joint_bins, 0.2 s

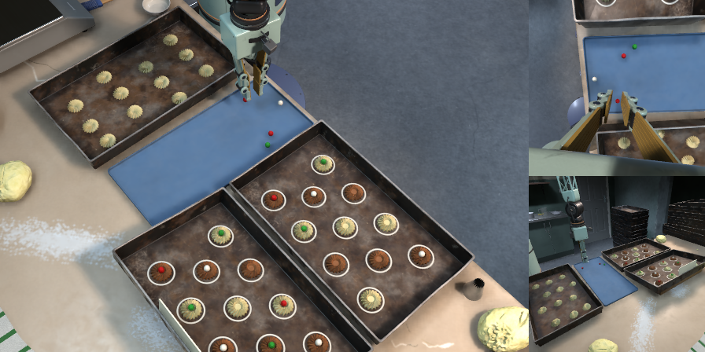R joints 71 36 138 5 6 -35, 199 -489 949, 1 -1 -100, -67 -74 0, 23. Torso joints 222. Base. Camera 534 -1454 2111, -16 52 -84, 95 31 1

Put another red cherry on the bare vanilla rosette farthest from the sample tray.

133 131 133 129 119 122 33 128 128 128 128
